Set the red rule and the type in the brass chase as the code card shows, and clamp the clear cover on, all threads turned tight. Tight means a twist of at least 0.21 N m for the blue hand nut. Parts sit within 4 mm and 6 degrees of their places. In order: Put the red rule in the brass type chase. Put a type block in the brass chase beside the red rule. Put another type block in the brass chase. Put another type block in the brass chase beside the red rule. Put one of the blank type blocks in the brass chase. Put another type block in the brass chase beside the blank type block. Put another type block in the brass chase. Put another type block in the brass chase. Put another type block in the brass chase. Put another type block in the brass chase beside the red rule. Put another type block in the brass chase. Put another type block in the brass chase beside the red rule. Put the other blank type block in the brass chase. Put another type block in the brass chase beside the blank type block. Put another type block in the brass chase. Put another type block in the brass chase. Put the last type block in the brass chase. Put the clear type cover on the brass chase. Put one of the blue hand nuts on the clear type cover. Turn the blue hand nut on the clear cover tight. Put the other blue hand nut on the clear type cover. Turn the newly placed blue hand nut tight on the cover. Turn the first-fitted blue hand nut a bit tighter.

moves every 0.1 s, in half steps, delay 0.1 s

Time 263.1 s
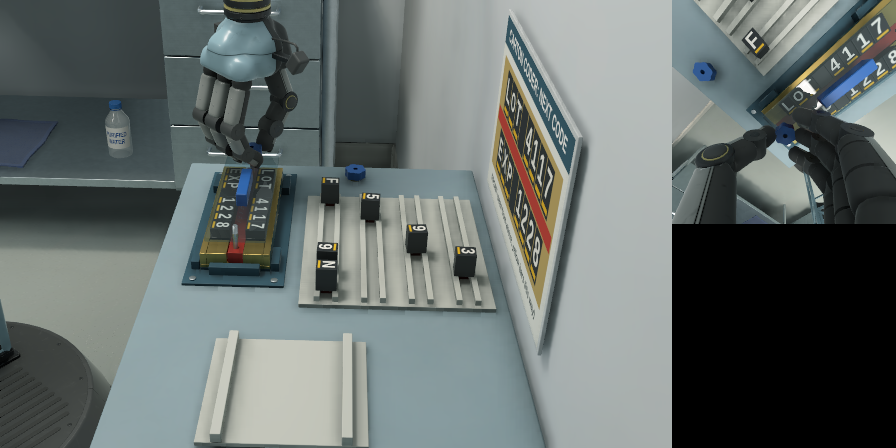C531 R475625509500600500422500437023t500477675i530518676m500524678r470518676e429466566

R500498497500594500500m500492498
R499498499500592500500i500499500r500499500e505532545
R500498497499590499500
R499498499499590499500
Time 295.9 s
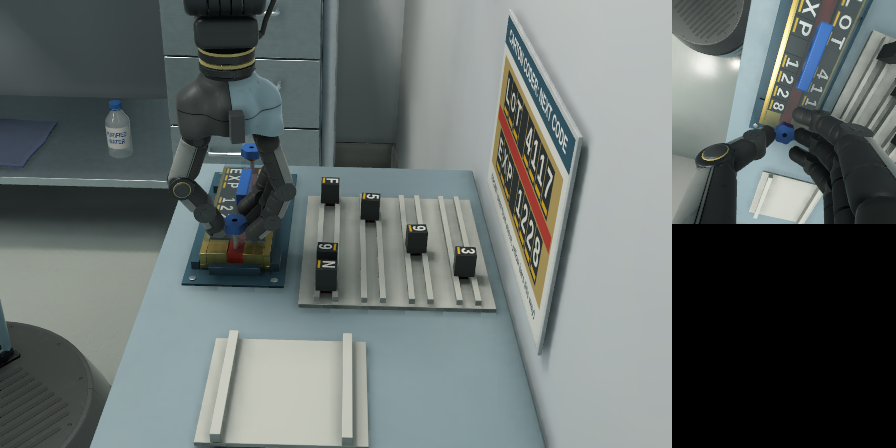C531 R474625459500600500598500517023t500477676i530519677m500523678r470519677e450500558

R499500501499584499500t500506498i500499500
R499500501500584500500t500507498m500493498r500498500
R500500500501584499500t500506498
R500500500501572499500m500494498
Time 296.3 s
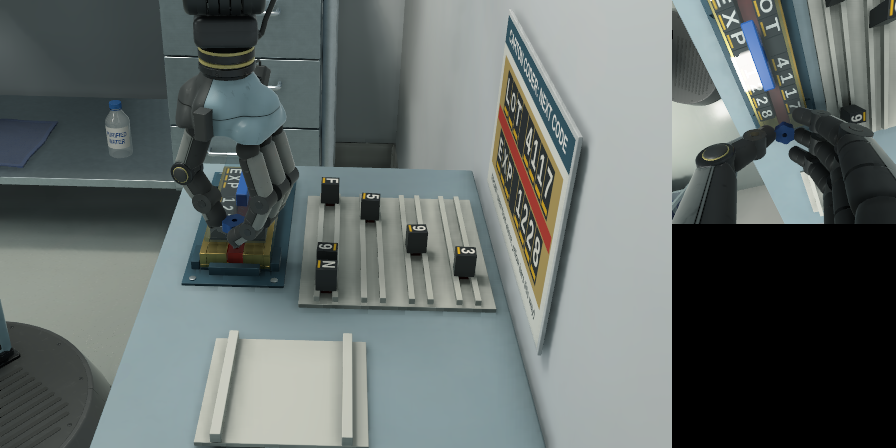C531 R473625459499600500590500457023t500477676i530519677m500523678r470518677e451505561

R500500500500554500500t500504499
R500500500500530500500t500503499i500501500m500495499r500501500e501512510
R500498500500512500500
Rt500502499
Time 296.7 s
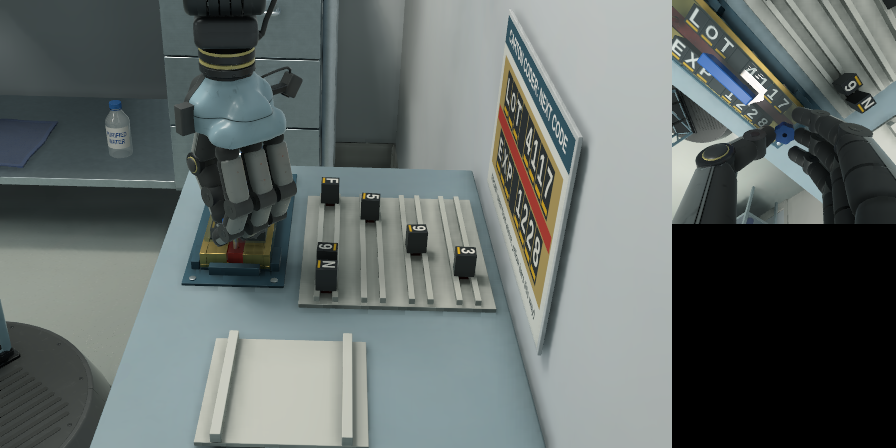C531 R473625460500600500566500425023t500477676i530518677m500523678r470518677e452507562

R500500500
hold
R500498500500496500500t500501500m500498500
R500498500500492500500t500501500m500501500
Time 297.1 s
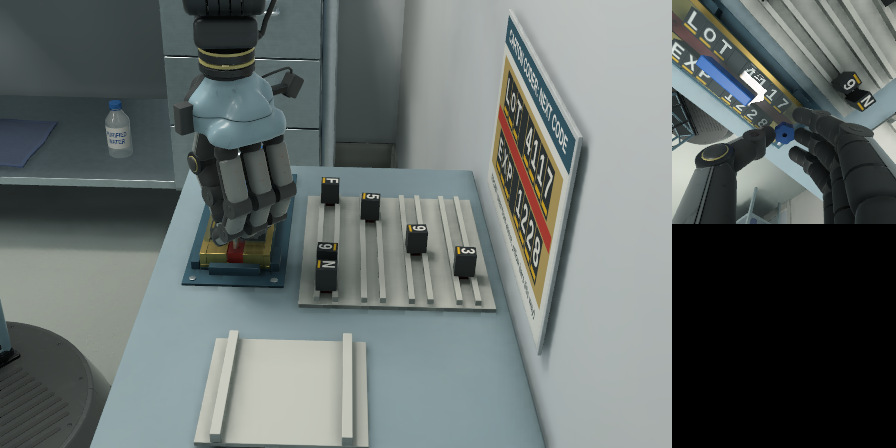C531 R473624460500600500566500424024t500476676i530519677m500523679r470518677e452508562

R500498500500486500500t500499500i500501500r500501500
R500500500500480500500m500501500
R499500499500462500500t500499500i500502500m500501500r500502500
R500500497500442500500t500497500i500503500m500503500r500503500
